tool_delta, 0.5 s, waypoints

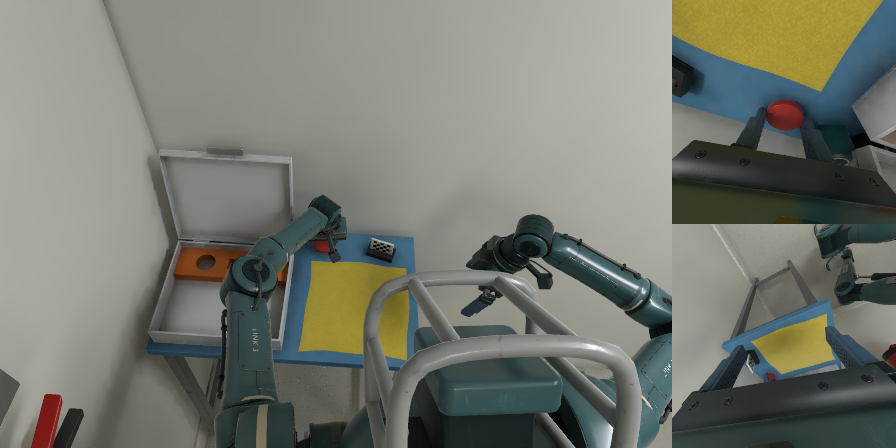R 310 859 524, -29 96 7, -26 -1 -97, 110. L -6 1012 748, -2 95 30, -100 1 -9, 48. Base. Camera 1034, 2 78 63, 100 -3 0

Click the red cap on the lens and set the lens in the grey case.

R470498495501489503457 L503498388498500497490 B500500500
